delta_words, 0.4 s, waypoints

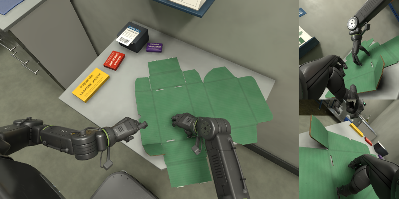R 69 736 238, 1 100 1, -76 0 66, 62, tips 14 6 106, 17 79 106, 3 83 105, -10 83 102, -23 83 88. L -94 659 208, 32 93 20, -78 37 -50, 30, tips 13 -10 91, 13 -68 91, 5 -37 63, -8 -34 56, -18 -33 50. Base. Camera 751, -7 89 46, 100 8 0

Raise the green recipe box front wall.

R down 11 near 4 ccw 3 tipleft 1 open 9t499492499i501502500m501499500r500500500l500500500 L right 1 away 1 tipaway 0 close 1t500500500i500500499m500500500r500500500l500500500 B500500500
